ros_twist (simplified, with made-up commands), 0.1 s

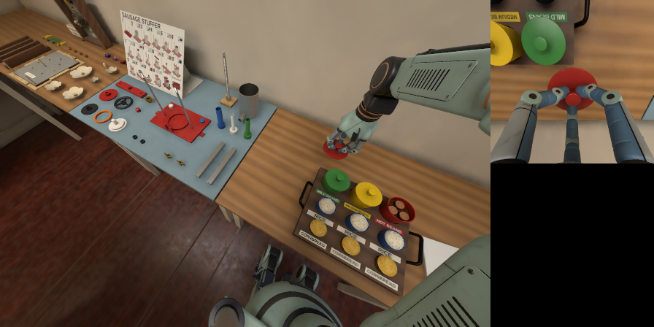R 473 124 146, -1 0 -100, 51 86 0, 13, tips 0 -14 145, 13 7 145, -13 7 145. Base. Camera 33 242 613, 42 24 -88, 50 -87 0

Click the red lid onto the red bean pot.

twist: {linear: {x: -0.066, y: -0.234, z: 0.000}, angular: {x: 0.00, y: 0.00, z: 0.00}}
gripper: {position: 0.000}
thumb: {thumb_x: 0.000, thumb_y: 0.000, thumb_z: 0.000}
index: {index_x: -0.001, index_y: 0.016, index_z: -0.004}
middle: {middle_x: 0.001, middle_y: 0.014, middle_z: 0.006}
cmd_vel: {linear: {x: 0.000, y: 0.000}, angular: {z: 0.00}}
